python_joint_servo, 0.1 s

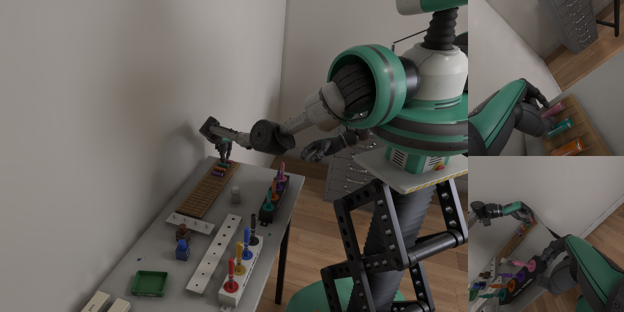R joints 67 34 -121 102 121 16 41, 333 93 104, -29 91 -29, 90 16 -40, 27, tips 15 26 124, 24 68 125, 6 67 125, -10 40 66, -22 39 60. L joints 38 26 -12 41 65 -61 -72, 565 332 24, 0 0 -100, -68 73 0, 10, tips 15 -29 124, 15 -65 125, 6 -44 75, -10 -40 66, -22 -39 60. Torso joints 351. Base. Camera -600 816 840, 77 -35 -54, -41 -91 0
right.servo_j([1.175, 0.590, -2.107, 1.778, 2.117, 0.271, 0.712])
right.gripper.move(0.027)
right.move_thumb(0.015, 0.026, 0.124)
right.move_index(0.024, 0.068, 0.125)
right.move_middle(0.006, 0.067, 0.125)
right.move_ring(-0.010, 0.040, 0.066)
right.move_little(-0.022, 0.039, 0.060)
left.servo_j([0.659, 0.447, -0.215, 0.723, 1.131, -1.068, -1.256])
left.gripper.move(0.010)
left.move_thumb(0.015, -0.029, 0.124)
left.move_index(0.015, -0.065, 0.125)
left.move_middle(0.006, -0.044, 0.075)
left.move_ring(-0.010, -0.040, 0.066)
left.move_little(-0.022, -0.039, 0.060)
torso.move(0.351)
base.move(0.000, 0.000, 0.000)

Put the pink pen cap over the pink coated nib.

right.servo_j([1.157, 0.589, -2.096, 1.764, 2.096, 0.264, 0.723])
right.move_thumb(0.015, 0.025, 0.124)
right.move_little(-0.022, 0.040, 0.059)
left.servo_j([0.676, 0.436, -0.217, 0.675, 1.135, -1.055, -1.284])
left.gripper.move(0.011)
left.move_index(0.014, -0.065, 0.125)
left.move_middle(0.006, -0.043, 0.074)
left.move_ring(-0.010, -0.040, 0.067)
left.move_little(-0.021, -0.039, 0.060)
torso.move(0.354)
